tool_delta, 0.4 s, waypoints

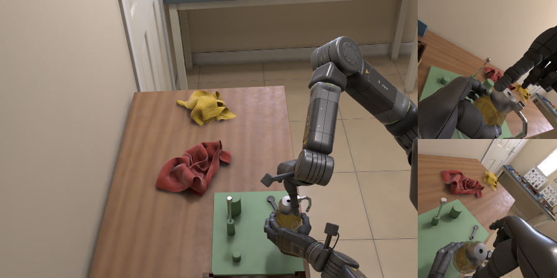R 129 979 881, -1 100 1, -24 -1 97, 72, tips 15 -12 123, 15 106 124, 6 43 78, -10 40 68, -22 39 62. L 132 1058 871, 5 25 97, 100 -1 -5, 65, tips 16 -8 125, 21 -85 125, 4 -92 126, -12 -88 122, -27 -84 109. Camera 1164, -5 66 75, 100 8 0

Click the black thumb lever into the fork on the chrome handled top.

R499513500500500488484t500512501i500488501m500500496r501499498l500500497 L500500500501500500485t502466494i499520498m500511499r501504500l500500500
